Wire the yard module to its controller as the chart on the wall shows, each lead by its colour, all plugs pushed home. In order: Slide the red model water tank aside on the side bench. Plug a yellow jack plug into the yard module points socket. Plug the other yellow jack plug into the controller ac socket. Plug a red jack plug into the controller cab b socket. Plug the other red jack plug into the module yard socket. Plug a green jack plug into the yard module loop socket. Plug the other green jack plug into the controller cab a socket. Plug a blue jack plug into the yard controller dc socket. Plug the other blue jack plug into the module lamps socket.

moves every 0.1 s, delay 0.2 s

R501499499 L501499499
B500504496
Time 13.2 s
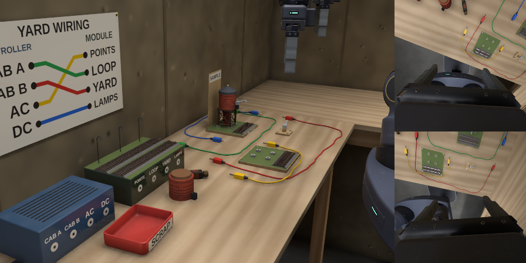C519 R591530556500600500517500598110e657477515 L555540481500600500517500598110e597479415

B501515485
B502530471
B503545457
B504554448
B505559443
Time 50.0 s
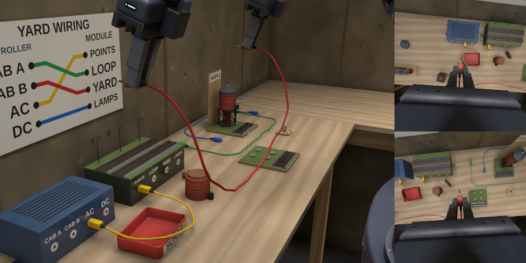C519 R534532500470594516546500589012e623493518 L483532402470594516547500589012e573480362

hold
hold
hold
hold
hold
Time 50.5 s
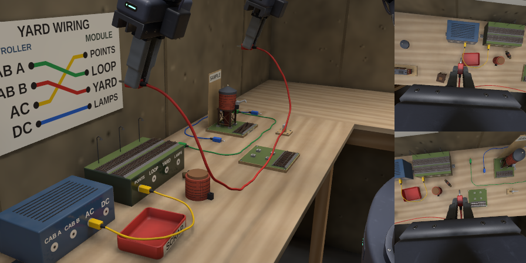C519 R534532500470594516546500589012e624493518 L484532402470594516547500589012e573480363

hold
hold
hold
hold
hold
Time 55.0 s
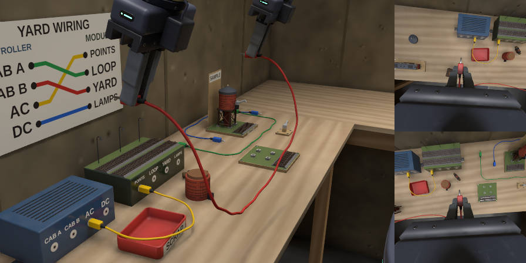C519 R534534480470594516546500589012e623494500 L485534385470594516546500589012e574480345

R470542495e468521506 L487543529
R472545500 L485545525
R473547504 L482546521
R475548508 L480547516
R477547510e477526507 L478548513500500501500
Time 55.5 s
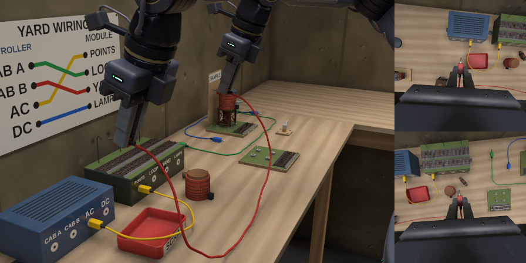C519 R518555478470594516546500589012e606503502 L478556400470594516546500589012e564482357

R478548511e478529508 L478548512
R478549512 L478549512
R478546508 L479546511
R478543502 L482543509
R482538494 L488537506
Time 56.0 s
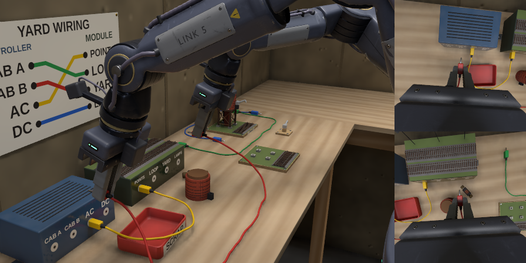C519 R505582483470594516546500589012e594517505 L466582408470594515546500589012e547491370

R487531489e481522494 L494531503
R494522491 L498523501
R498516496 L501516501
R501508500 L502508500
hold
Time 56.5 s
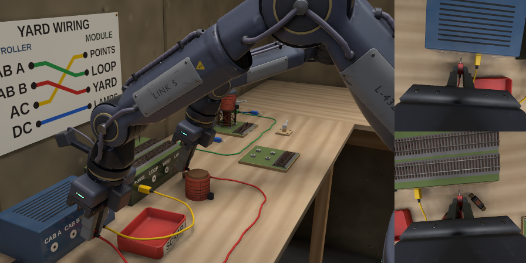C519 R496601481470594516546500589012e584528503 L460601411470594516546500589012e537501375

R501499500
hold
hold
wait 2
R499499501 L498498501
R496498502 L495498501
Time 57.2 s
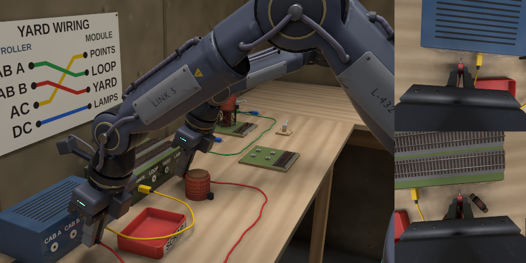C519 R496603481470594516546500589012e583529503 L460603411470594516546500589012e536502376

R495499502 L494499502
R495499502 L495500503
R495499503 L495499504
R495499503 L495499503
hold
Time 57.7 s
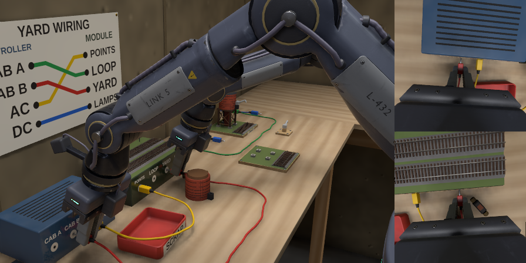C519 R493603482470594516546500589012e582530502 L457603412470594515546500589012e535504377

hold
hold
R496499502 L496499502
R494499503 L494499504
R493499504 L492499504
R492499504 L492499505
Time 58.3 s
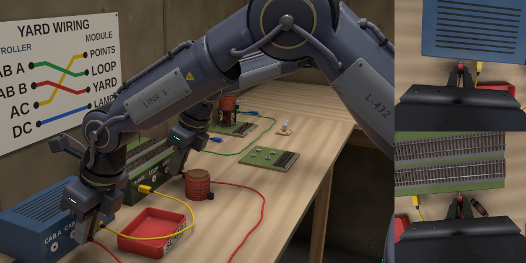C519 R492603483471594515546500589012e581531501 L456603413470594515546500589012e534505377

R490499505 L490499506
R489499506 L489499506
L491499505
hold
hold
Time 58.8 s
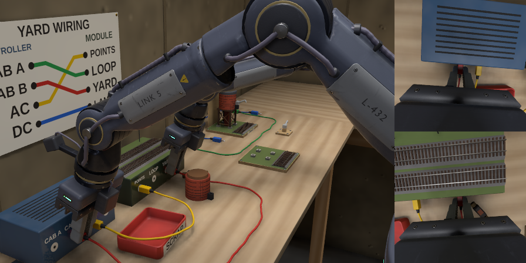C519 R490603484472595515546499589012e579532500 L454603414471595514546500589012e532507379

R497499502 L497499502
R501499500501500503513 L501499500502500502513
R502499500 L502499500501500502500
hold
L501499500
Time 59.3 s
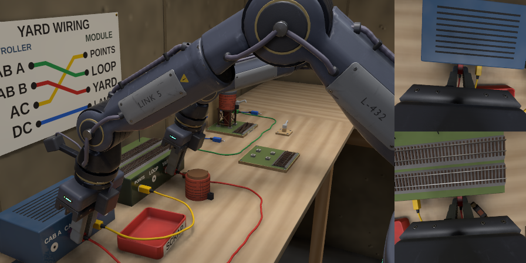C519 R490603484471594516546500589012e580532500 L454603414471594515546500589012e533507378

hold
hold
R502498499 L502497499
R503492498 L504492498
R506484497e504495502 L506484497
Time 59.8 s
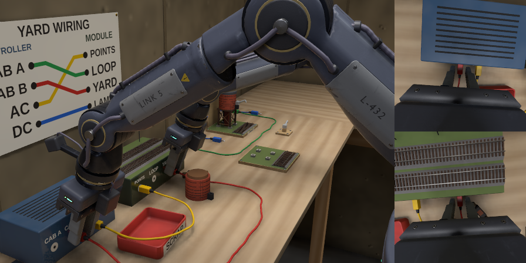C519 R490603484470594516546500589025e580531501 L454603414470594515546500589025e533506378

R512473494e509488503 L512473494
R518465491500500500503e513481503 L518465492500500500503
R524460487 L524460488
R526462487 L526462487
R521471490 L521471489
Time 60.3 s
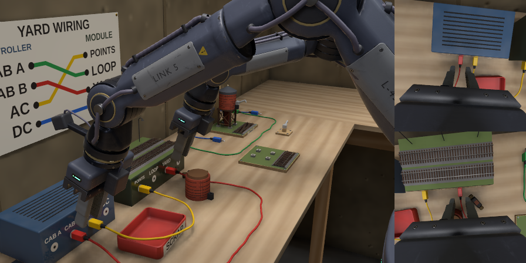C519 R496591480469594516546500589025e584525502 L460591411470594516546500589025e539498374

R514482493 L514482493
R506492497 L506491498
R502497499
hold
hold
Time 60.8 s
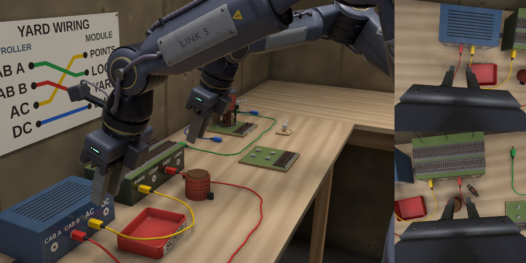C519 R504580477470594516546500589028e591515502 L468580407470594516546500589028e549490368

B500499500
B502494500
B505483500
B508470500
L502499503 B510459499
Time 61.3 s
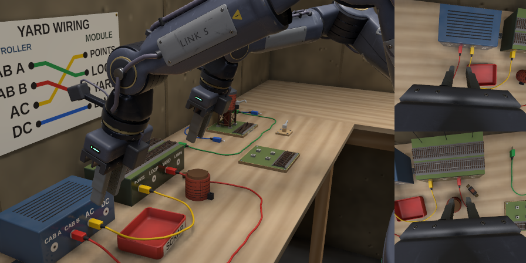C519 R504580478470594516546499589028e592515503 L468580408470594516546500589028e550490369

B513450499
B515443499
B516439499
B516437499
B516439499
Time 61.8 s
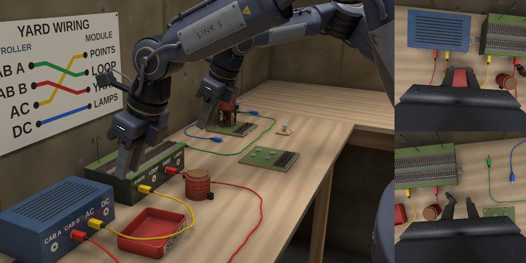C519 R510580504470594516546500589028e597515526 L474580434470594516546500589028e554490392

B515443499
B513450499
B511458499
B508467499
B505480500
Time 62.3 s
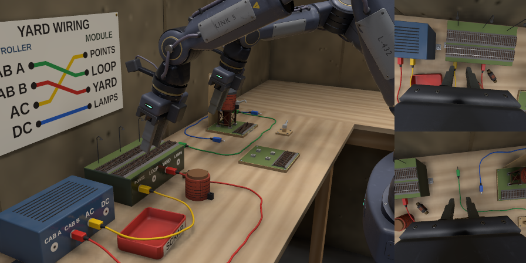C519 R517580535470594516547500588028e604515557 L481580465470594516547500588028e562490423

hold
hold
hold
hold
hold
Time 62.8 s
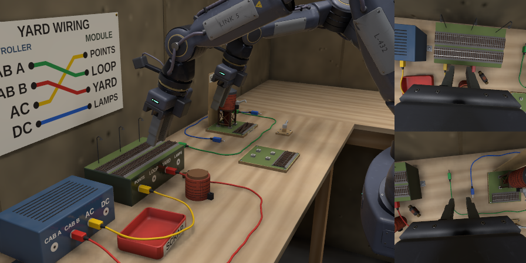C519 R519580542470594516547500589028e607515567 L482580472470594516547500588028e564490433

R503494505 L502493504
R505487509 L503486507
R508477520 L506477515
R512472530500500500497 L509472523500499500500
R516473541500500500497 L511473532
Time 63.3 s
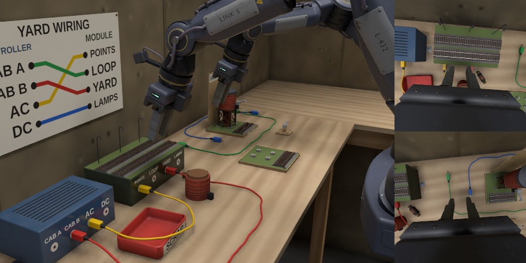C519 R520576544470594516547500589028e608514567 L483576474470594516547500588028e565489433

R518480547e526497517 L513480536
R518489550e525501518 L513489539
R519495552e525502517 L513494540500499500500
R519498551e524503515 L513498539
R519499551e522505514 L513499539
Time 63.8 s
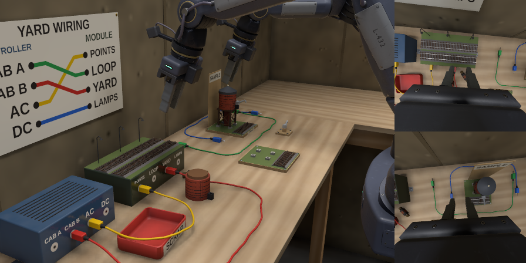C519 R528566568470594516546500589025e621511574 L489566493470594515546500589028e568488440

R519499551e520506513 L513499540
R520499552500499500497e518507512 L514499540501499500500
R519499551e516508511 L514499539
R519499550e512509511 L513499539
R519499550e509510510 L513500539500499500500
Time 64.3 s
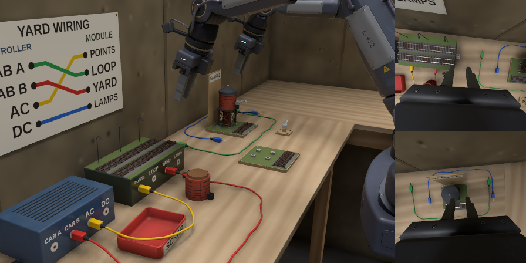C519 R538566596470594515546500589025e633513581 L495566514470594515544500590028e570491452

R519501551500500500494e507512509 L513502539
R516508547e503515510 L511508536
R512516541e501517509 L507515531
R506525529e498519509 L503526522
R501532517e496519508 L499533513
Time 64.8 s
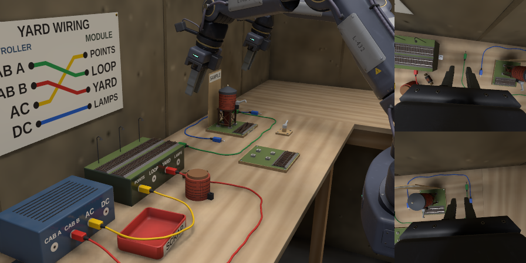C519 R547568622469594515545501589019e639518587 L501568535470594514543500590028e570497467

R497534506e496518507 L496535506
R496534502e495518507 L495535502
R496534501 L496534501
R496533501 L496533501
R496527500 L496527500
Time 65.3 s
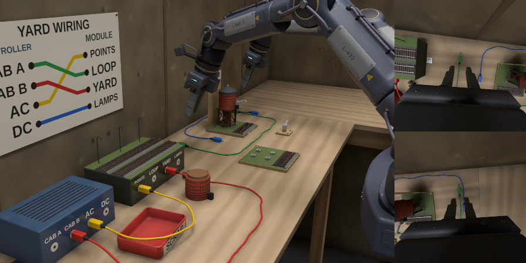C519 R547586630470594515545501589019e638528591 L500586541470594514543500590028e567506475

R497518500 L497519499
R499508499 L499508499
R500501499
L501499499
hold
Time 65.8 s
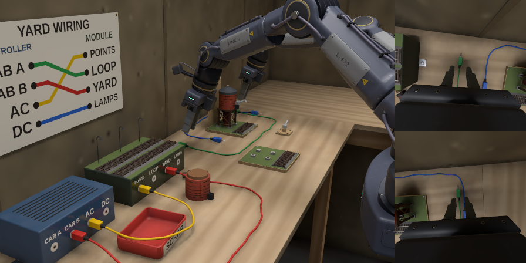C519 R545597631470594515545500589019e636533593 L498597541470594515543500590028e564511478

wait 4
L500499498
R500498497 L500499497
L500499497
hold
hold
hold
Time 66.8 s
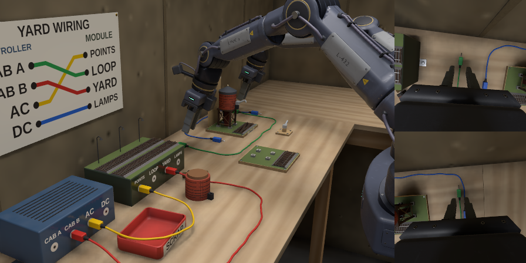C519 R545597630470594515545500589019e636533593 L498597541470594515543500590028e564511478

R498505498 L498505500
R495512498501501500500 L496513501500501500500
R492519499 L494520503500502500500
R492522500500502500500 L493522503
R494519501 L494519502500501501500
R496513500e493515502 L496513501
R497507498e495510501 L498507500
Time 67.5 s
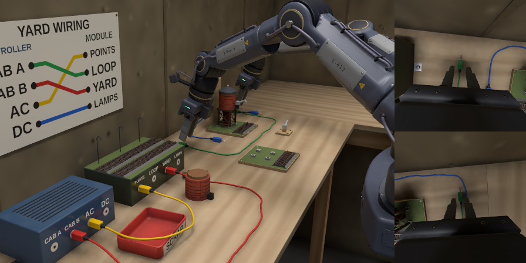C519 R542604630470594516547500588019e632537593 L496604543470594515545500589028e562517480

R497504496 L499504499
R497501496 L499502499
R499502497 L499502499
L500501500
hold
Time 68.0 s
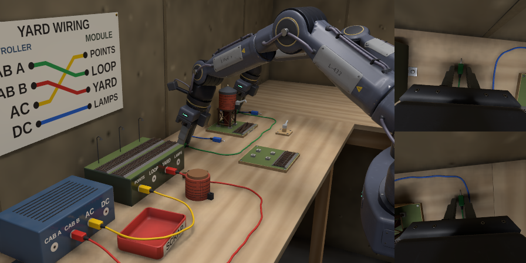C519 R540609630470594516547500588019e630541593 L494609543469594515545501589028e560520481

hold
R500499499500500500481 L501500498500500500472
hold
hold
hold
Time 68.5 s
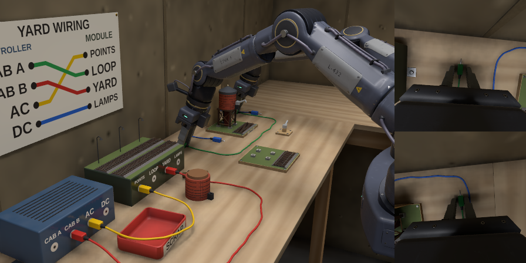C519 R539610630470594516547500588018e630541593 L494610543469594515545501589028e560521482

hold
hold
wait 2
R503492497 L503492498
R506483496 L506483497
R511471495 L510471495
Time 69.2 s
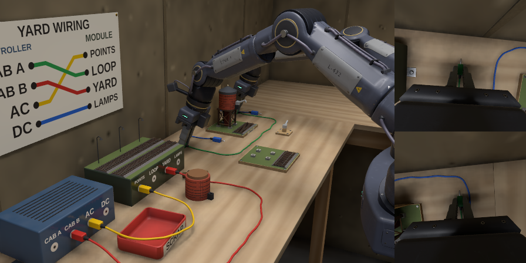C519 R539610630470594516547500588012e630541593 L494610543469594515545501589012e560521482

R514462493 L514462493
R516453492e517475496 L517453492
R518450491e518475495 L520450492
R518449490e518474493 L520450492
R519447490e517473491 L520448491
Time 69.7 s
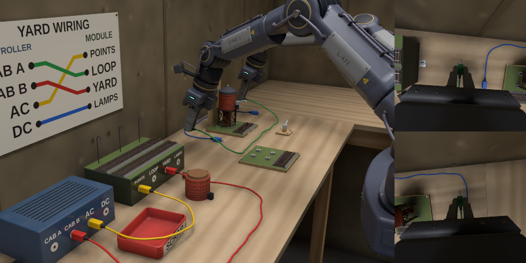C519 R545594628470594516547500588012e637530592 L500594541469594515545501589012e566509477

R518448489e515476490 L519449489500500499500
R517448486 L518448488
R517448484 L518448486
R517449482500499500500 L517449482
R513454474 L512455473
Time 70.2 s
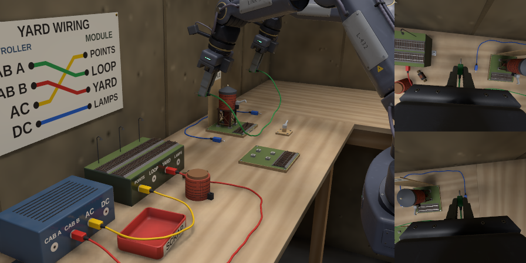C519 R554567622470594516547500588012e646516587 L510567537470594515546500589012e575494467

R508460464e508480485 L507461464
R500472454e504483486 L500473455
R495482449e501485486 L495482449500501500500
R491492447e498487488 L491492446
R489498447e494490490 L488498445
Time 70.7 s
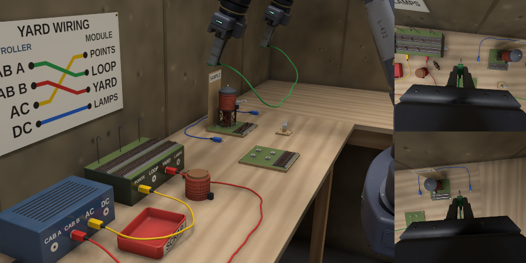C519 R560545607470594516547500588012e652503578 L515545521470594516545500589012e582484451

R488500448e491492492 L487500446
R488501447e488495492 L487501445
R488500446e485495492 L487501445
R488500446e482496492 L487501445
R488501447e479497493 L487501446
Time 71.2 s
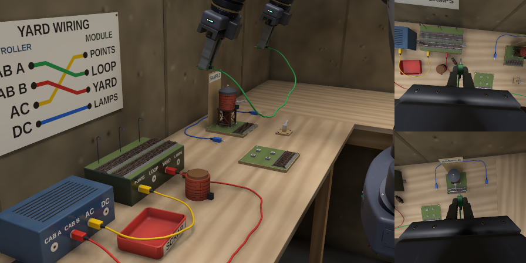C519 R554543579470594516547500588012e649498572 L509543493470594516546500589012e584479430

R488502446e476499492 L486501445
R488501448e474500491 L486501446
R488501448e471500489 L487501446
R488500448e469501487 L488500446
R488501448e468502485 L488501447
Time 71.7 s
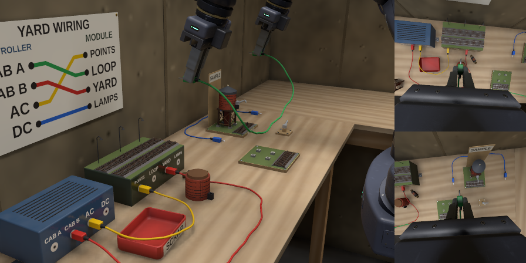C519 R547544551470594516547500588012e638496568 L501544464470594516546500589012e587479416

R489501450e469502483 L488501450
R490501453e470502482 L488500452
R493500465 L492500464
R496500478 L495500477
R499500491 L499499491
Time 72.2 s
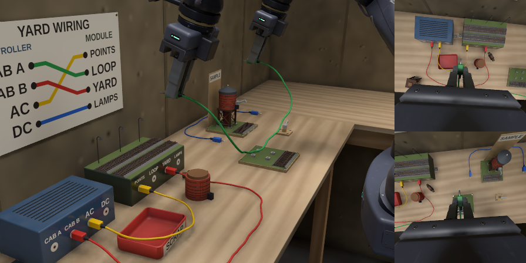C519 R540545524470594516547500588012e622497559 L494545436470594516546500589012e588480410

hold
hold
hold
hold
R502499501 L502499501
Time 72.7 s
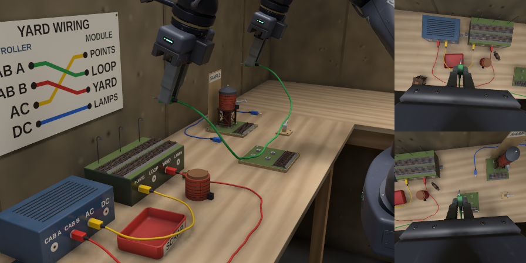C519 R539545518470594516547500588012e618497557 L492545430470594516546500589012e587480409

R502499502 L502499502
R502499502
hold
hold
hold
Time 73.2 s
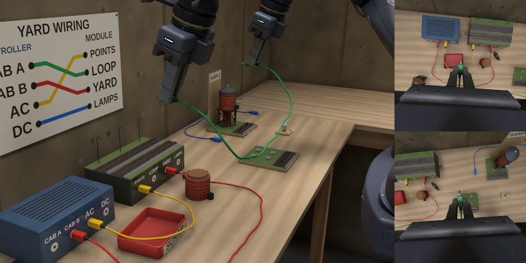C519 R539545519470594516547500589012e619497557 L493545431470594516546500589012e587480409

hold
B500501500
B499506500
B497517500
B495531500
B493543501
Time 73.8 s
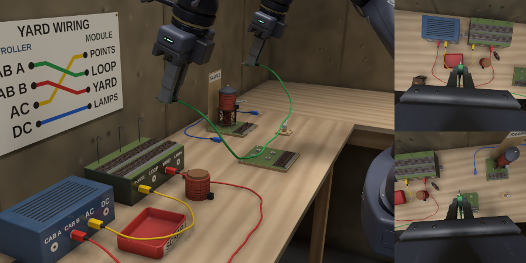C519 R539545518470594516547500589012e618497556 L492545430470594516546500589012e587480408

B491552501
B490559501
B490561500
B490562500
B491559501
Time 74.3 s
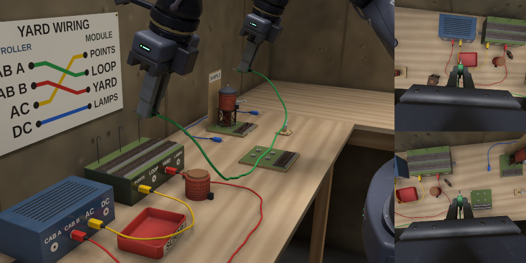C519 R531545495470594516546500589012e611497533 L485545407470594516546500589012e580480386

B491556501
B492547501
B494537500
B496524500
hold
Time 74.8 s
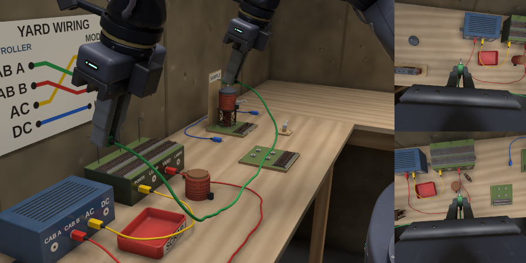C519 R521545465470594516546500589012e601497504 L475545377470594516546500589012e570480357

hold
hold
hold
L501500497
hold
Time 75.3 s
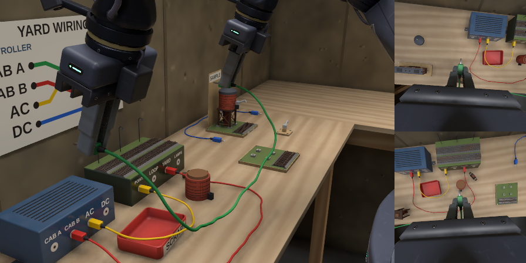C519 R520545461470594515546500589012e600497499 L474545373470594515546500589012e569480351

hold
hold
hold
hold
hold
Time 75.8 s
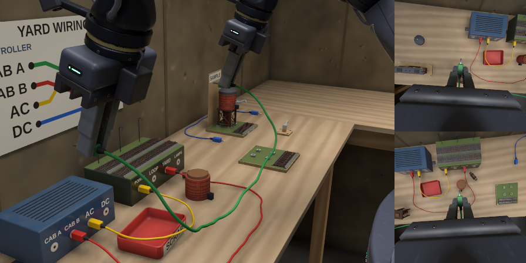C519 R520545460470594516546500589012e599497498 L474545372470594516546500589012e569480351

hold
R497503498 L501503505
R491509495 L500509511
R481518490 L497517522
R474525487 L496524530
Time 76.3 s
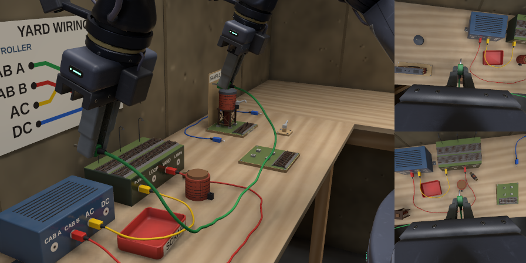C519 R518546459470594516546500589012e599497498 L474546373470594516546500589012e568480351

R469532486 L494531536
R468535488 L492535535
R469538492e469525491 L489538531
R471540498e473527495 L486540526
R474542504e478526497 L482542520
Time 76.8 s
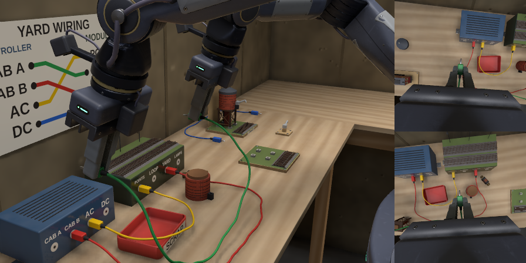C519 R503562453470594516546500589012e584505493 L470562389470594515546500589012e561481359

R476543509e481526499 L480543516
R478544512e483527501 L479544513
R482543515e486526504 L480542511
R491537523 L484536509
R501528529 L489527506
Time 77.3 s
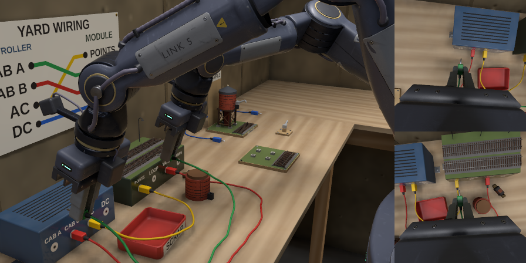C519 R489585457470594516546500589012e572519491 L459585399470594515546500589012e545490371

R507524527 L495523504
R507522520 L498522502
R505519510 L500519500
R503515503 L501515500
R501507500 L501507501
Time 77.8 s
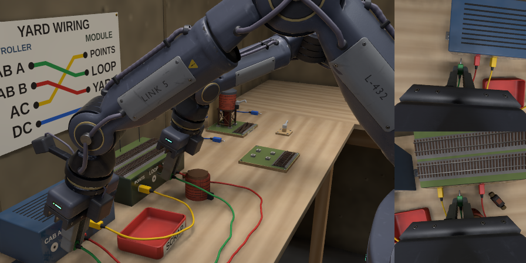C519 R489600469470594516546500589012e572526498 L454600401470594515546500589012e534498376

hold
hold
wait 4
R499499501 L499499501
R496499502 L496499502
R495499503 L494499503
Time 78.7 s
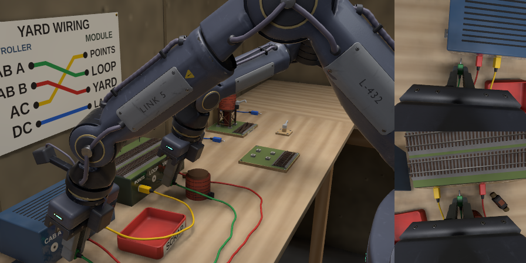C519 R489603469470594516546500589012e572527499 L454603401470594516546500589012e532500377

R495499504 L495499503
R495499504e497508501 L495499503
R496499503 L496499503
R497499502 L497499502
hold
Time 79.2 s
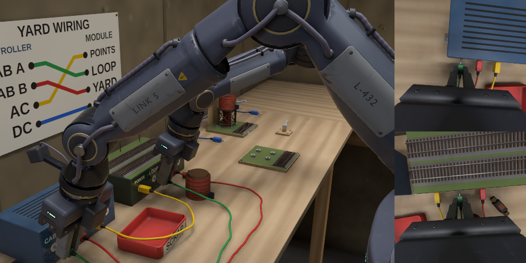C519 R486603470470594516546500589012e571529498 L451603403470594516546500589012e531502378

hold
hold
R497499502 L496499503
R495499503 L494499504
R494499504 L494499504
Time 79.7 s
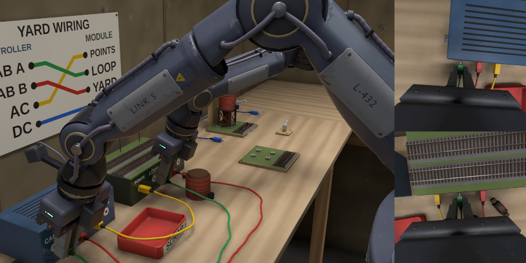C519 R486603471470594515546500589012e570530498 L451603403470594515546500589012e530503378

R492499505 L492499505
R491499505 L490499506
R490499506 L489499506
hold
hold
